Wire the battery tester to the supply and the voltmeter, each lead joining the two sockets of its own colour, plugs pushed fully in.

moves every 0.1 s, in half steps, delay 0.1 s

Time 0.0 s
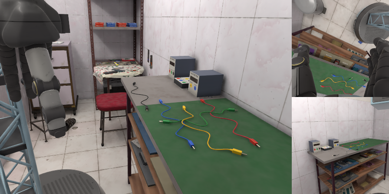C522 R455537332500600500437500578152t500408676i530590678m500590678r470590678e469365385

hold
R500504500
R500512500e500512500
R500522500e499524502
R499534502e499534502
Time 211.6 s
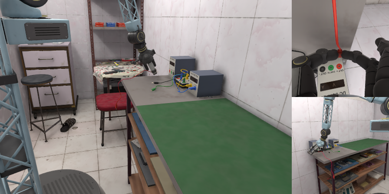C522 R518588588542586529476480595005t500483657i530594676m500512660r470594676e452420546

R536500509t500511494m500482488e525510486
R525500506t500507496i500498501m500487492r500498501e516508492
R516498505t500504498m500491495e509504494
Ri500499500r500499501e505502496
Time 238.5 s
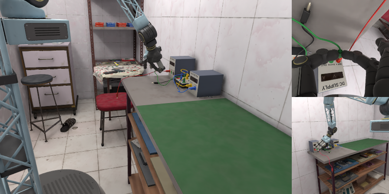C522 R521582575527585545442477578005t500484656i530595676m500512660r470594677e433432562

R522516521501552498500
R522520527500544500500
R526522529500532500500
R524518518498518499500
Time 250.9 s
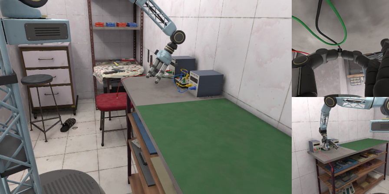C522 R512586555447584490501489401005t500483658i530608670m500512660r470605671e461452554

Ri500512491r500512491
Ri500512491r500512491
Ri500510492r500510492
Rr500507494
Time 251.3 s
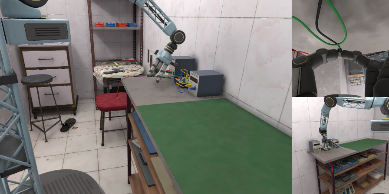C522 R512586555447584490501489401005t500483658i530622659m500512660r470620661e461452554

hold
hold
R502496504500506500500
R504490508500512500500
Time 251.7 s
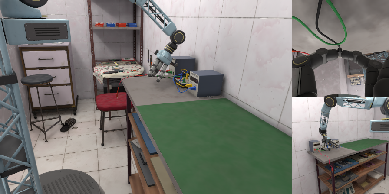C522 R512586555447584490501489401005t500483658i530625657m500512660r470625657e461452554

R506486509500526500500
R507486510500542500500
R507488510499552502500
R504488511499556502500
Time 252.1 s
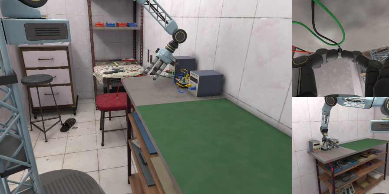C522 R513583557446584503477489403005t500483658i530625657m500512660r470625656e462450552

R504490511499556502500
R504488511500554500500
R507490510500554500500
R506492512500554503500
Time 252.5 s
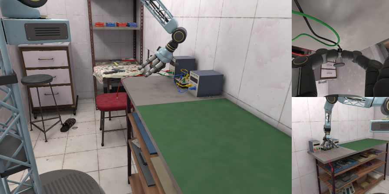C522 R514581560451584524440487421005t500483658i530625657m500512660r470625656e464444548

R508494513500556503500e495474494
R509496512500556500500e490474497
R509496512500554500500e490472497
R509498512502554501500e490474497
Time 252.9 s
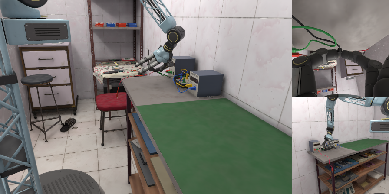C522 R516580564464583542413486453005t500483658i530625657m500512660r470625656e463438547

R510502510502554501500
R512502511502554501500
R512502511500554500500
R511504508499554502500
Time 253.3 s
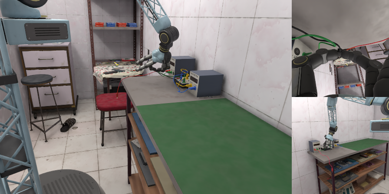C522 R519580567483583554401485492005t500483658i530625657m500512660r470625656e461433546

R511506508502556501500
R510506510502556501500
R510506510500554500500
R512506511500554500500e468490519
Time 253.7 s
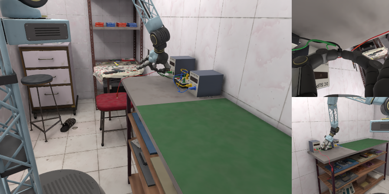C522 R522581569505583556407483533005t500483658i530625657m500512660r470625656e457428547

R513508510501554498500e466496522
R511508508501554498500e463498522
R511508508502556501500e461500526
R511508508502556501500e456500529
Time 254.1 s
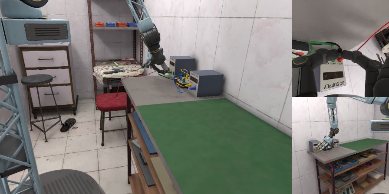C522 R525583571527582550429482568005t500483658i530625657m500512660r470625656e450426550

R513508510501554498500e454508531
R513510510501554498500
R515510514501550498500
R519512514500542497500
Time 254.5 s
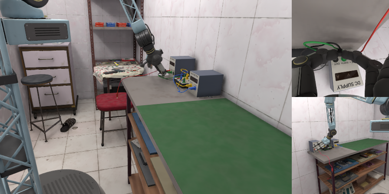C522 R529585572544582536462480590005t500483658i530625657m500512660r470625656e442427556

R517512510500524497500
R512508507
R509504502498500499500
hold
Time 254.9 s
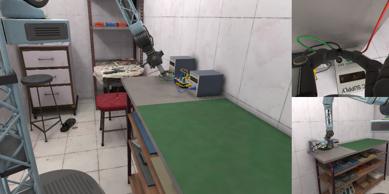C522 R532587574550582529476481595005t500483658i530625657m500512660r470625656e438431560

hold
hold
R504500501
R510500503
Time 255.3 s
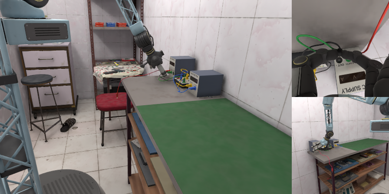C522 R532587574550582529476481595005t500483658i530625657m500512660r470625656e437431560

R521500506499498504500
R531498506498496509500
R532498504500496507500
R528498506
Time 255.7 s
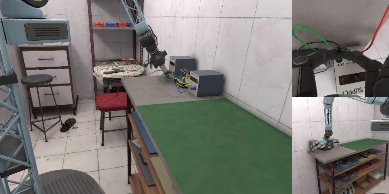C522 R537587575547583529475481595005t500483658i530625657m500512660r470625656e444430556

R520498507
R516498505
R513498500
R507498500
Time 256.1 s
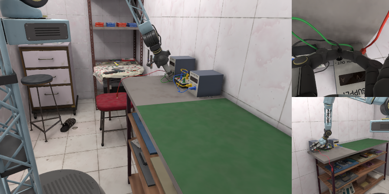C522 R541587576546584529475481595005t500483658i530625657m500512660r470625656e450429552

hold
R502500501
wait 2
R504500501
R509500502
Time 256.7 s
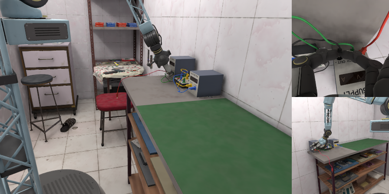C522 R542587577546584529475481595005t500483658i530625657m500512660r470625656e451429551

R510504503
R510506503
R509502502
R508496503
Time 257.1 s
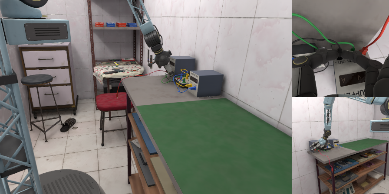C522 R543588577546584529474481595005t500483657i530625657m500512660r470625656e452430551

R509500504
R509506504
R510504503
R513498500i500502498r500502499
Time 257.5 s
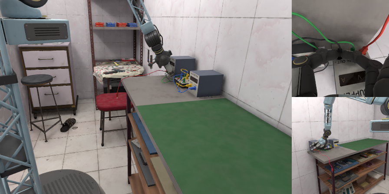C522 R543587577546584529475481595005t500483657i530625657m500512660r470625656e453430551

R513500502
R512504504
R508506503i500502498
hold
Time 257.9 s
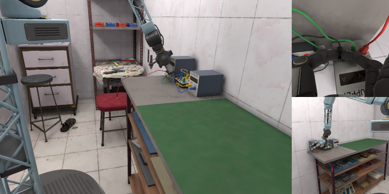C522 R545587577546584529475481595005t500483657i530626656m500511659r470627655e454430550

hold
R504504501499500502500t500503499i500501499m500495498
R502500501t500500501i500500501m500499500
R500500500t500499500m500501500
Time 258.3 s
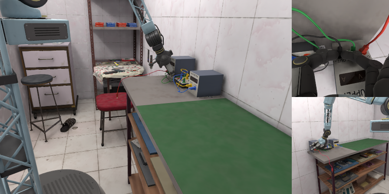C522 R545587577546584529475481595005t500483657i530626656m500511659r470627655e454429549

hold
R494502498504496498500t500498500m500501500
R487504498507492498500t500498500m500502500
R484506498508490496500t500494500m500506500
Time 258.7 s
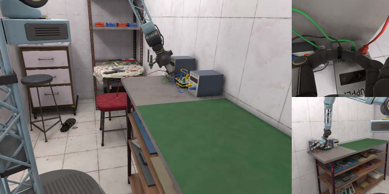C522 R544587577546583532473480594008t500482657i530625657m500513660r470627655e454429550

R487508498508490496500t500495501m500507500r500499501
R491510498508490496500t500495500
R494510501507490498500t500499500r500499501
R497506500504494498500t500501500m500501501r500499501
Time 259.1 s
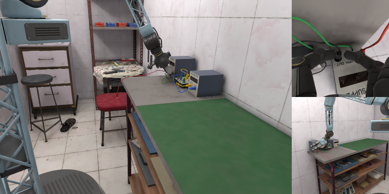C522 R541589577545580540465475590019t500477657i530625657m500519659r470626656e452432552

Rm500501501r500499501
hold
Rm500502501
Rt500502500m500500501
Rt500505500m500496501
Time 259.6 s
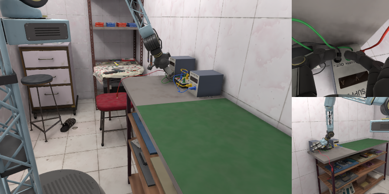C522 R541589577545579542463474589018t500478658i530625657m500519659r470625657e453433552

hold
Rt500504500m500496500
Rt500498500m500495500
Rm500495500
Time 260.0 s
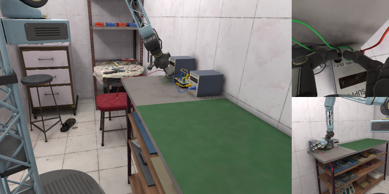C522 R541589577545579541463474589009t500482658i530625657m500515660r470625657e453433552

Rm500495500
Rt500505498i500498502m500495497r500498502
Rt500510495i500494505m500490493r500495505
Rt500513493i500492507m500485489r500491508
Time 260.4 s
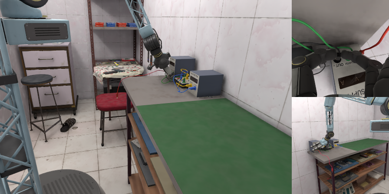C522 R541589577545579541463474589007t500481657i530624658m500511659r470624658e452433552

Rt500512494i500492506m500485490r500491507
Rt500513494i500492506m500484491r500492506
Rt500514493i500492506m500482489r500492506
Ri500492505r500492505
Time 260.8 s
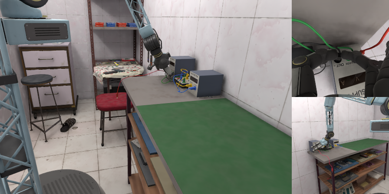C522 R541589577545579541464474589005t500482657i530614666m500511659r470613666e453433552

Ri500492505m500481488r500492505
R503500502i500493504
R508500503i500492504r500494503
R510502503
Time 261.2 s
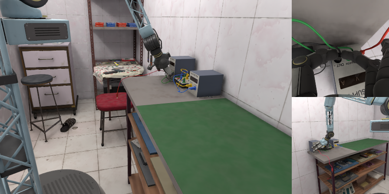C522 R541589577545579541464474589005t500483657i530605672m500511659r470605672e453433552

R514502505i500494503r500495503
R514498505i500494503r500495502
R515496506
R512500507
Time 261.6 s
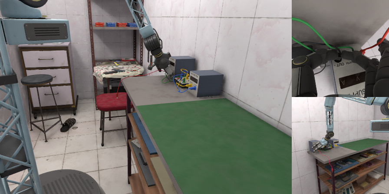C522 R542589577545579541464474589005t500483657i530597675m500511659r470598675e453433552

R514502508r500497501
R514502505
R515498504
R516500505
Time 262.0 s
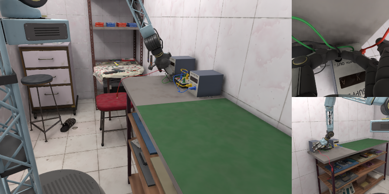C522 R542589577545579542463474589005t500483658i530595676m500511659r470595676e454433551

R515502506
hold
hold
R508500503t500507497m500490495e496504505
R502500501t500499500m500499500
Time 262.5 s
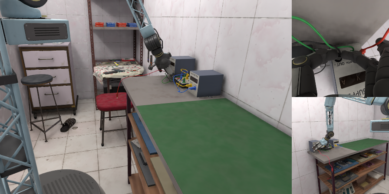C522 R542589577545579542463474589005t500483657i530595676m500511659r470595676e454433551

Rm500501500
R503500500t500499500
Rt500499500m500501500
R503498500t500499500m500501500
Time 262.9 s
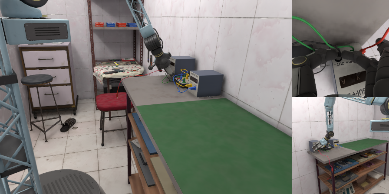C522 R542589577545579542463474589008t500481658i530595676m500512659r470595676e453433552

R502488497t500495500i500502499m500506500r500502499
R502474491t500492501i500515492m500511501r500515492
R490452487t500493500i500517491m500509501r500521488
R472436487t500498500i500516490m500504501
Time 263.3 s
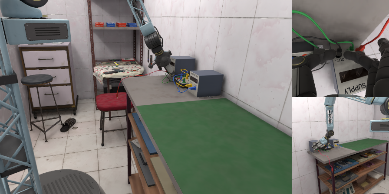C522 R542585576545579541463474589021t500476658i530603672m500520660r470603672e453431551

R439434491496502502500t500501500i500514490r500514490
R408444496492504504500t500502500i500512491r500511492
R387466497491506506500i500509492
R379486494488506506500r500504496
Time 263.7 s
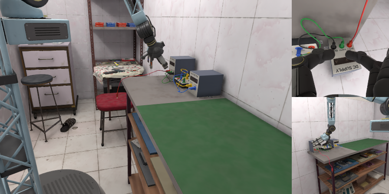C522 R527572574545581538465476591023t500475658i530622660m500522660r470622659e442416549

R377500490485508506500i500503497
R377504490487508508500r500501499
R374510490487508508500
R376514489487506508500
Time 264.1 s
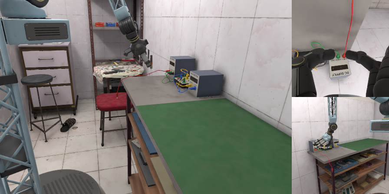C522 R501571571542586528471483594023t500476658i530621660m500522660r470624657e422408553

R376516489487506508500i500505496
R377518487486508509500
R378524489486508509500i500503497
R380530490487508508500
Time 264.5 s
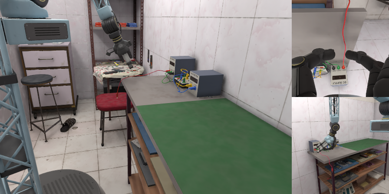C522 R474575568539590517477491597023t500476658i530625657m500522660r470625657e403406556

R381536488487506508500
R387544487488506509500
R396558489492504507500
R407572490495502504500
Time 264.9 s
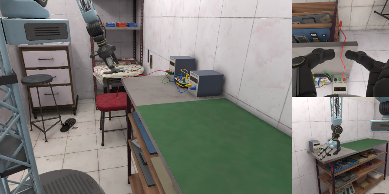C522 R449584564535593508482498598023t500476658i530625657m500522660r470625657e385409559

R431592495
R461606498e464610548
R492606501e489610544
R508592503e508596536
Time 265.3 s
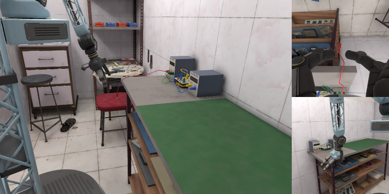C522 R436605563534594506483501598023t500476658i530625657m500522660r470625657e371428568

R518572506e522574527
R525554506e528554519
R524534505e526534512
R519520504e520520507
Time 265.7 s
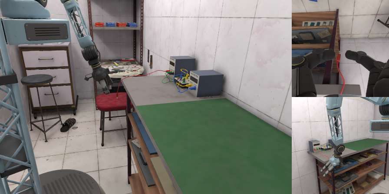C522 R440619564534594506483500598023t500476658i530625657m500522660r470625657e374446574

hold
hold
hold
R500500500
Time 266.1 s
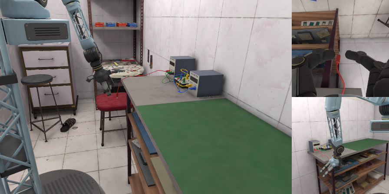C522 R442621565534594506482500598023t500476658i530625657m500522660r470625657e377449575

hold
R507500500502500501500
R514502501503498502500
R527506498506490509500e566500502
R536510495511482516500
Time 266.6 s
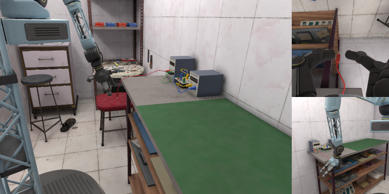C522 R443621565533594507482499598023t500476658i530625657m500522660r470625657e379449575

R541510496510486513500
R538506499507492508500
R526500505
R521500506
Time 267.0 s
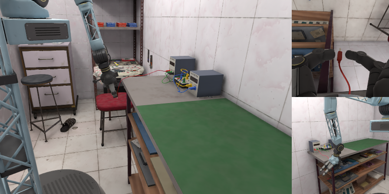C522 R451623565524596516473491596023t500476658i530625657m500522660r470625657e398449575

R515500504
R509500502
hold
hold
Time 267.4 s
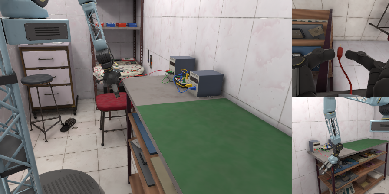C522 R454623566524596516473491596023t500476658i530625657m500522660r470625657e402448575

hold
R500496497t500503500m500497500
R500494497t500505500m500495500
Rm500495500
Rt500504500m500495500
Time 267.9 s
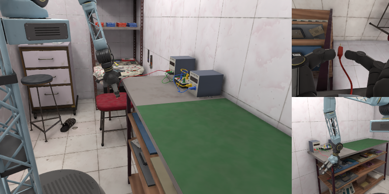C522 R454623566524596516473491596018t500478658i530625657m500519660r470625657e402447575

Rt500503500m500495500
Rt500503500m500495500
Rt500501500m500499500
R500498500t500504497i500497503m500493496r500497502
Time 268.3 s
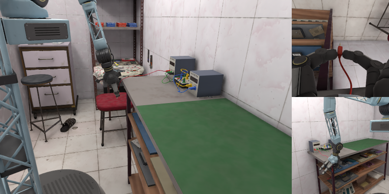C522 R454622566524596516473491596010t500481658i530625657m500514661r470625657e402447575

R498494499t500508494i500493506m500485490r500493506
R494486498t500512492i500493506m500480487r500492506
R490478497i500492506r500492506
R488472496t500512494i500492506m500480489r500492506
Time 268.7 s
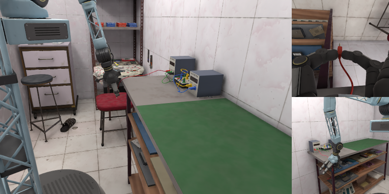C522 R454621566524596516473491596006t500483657i530619661m500512659r470619662e402446574

R488468496i500492506r500492505
R490468497i500492505r500492505
R494480498i500492505r500492505
Ri500492505r500492505
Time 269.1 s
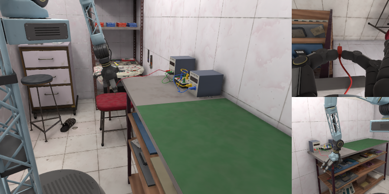C522 R451615565524596516473491596005t500483657i530610668m500512659r470609668e400439573

Ri500492505r500492505
Ri500493504r500491504
R500498500
R500492500
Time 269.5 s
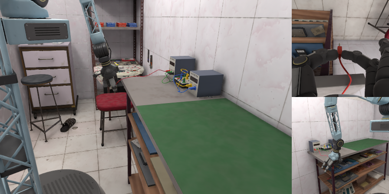C522 R451614565524596516473491596005t500483657i530601674m500512659r470599674e399438572

R498484499
R497468500
R497448500
R496422499
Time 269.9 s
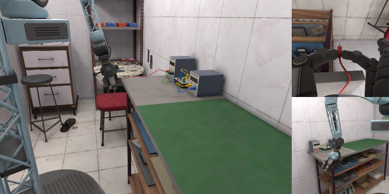C522 R451610565524596516472491596005t500483657i530599675m500512659r470595676e399434571

R502400501
R523392500499500502500
R548398499499494502500
R571420496500478500500
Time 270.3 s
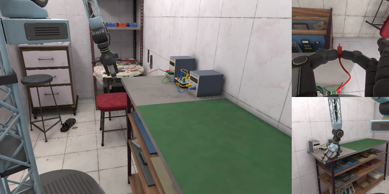C522 R452590565524596516472491596005t500483657i530599675m500512659r470595675e402413561

R579442495498460499500
R575464494498450499500e585466447
R569476492501446498500
R564484491501446498500
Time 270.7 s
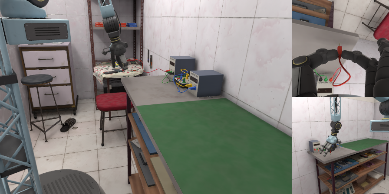C522 R468576565519596521448492585005t500483657i530599675m500512659r470595675e419399547

R564486491501446498500
R568490489501446498500
R567490491501444498500
R566492489501444498500e564506465
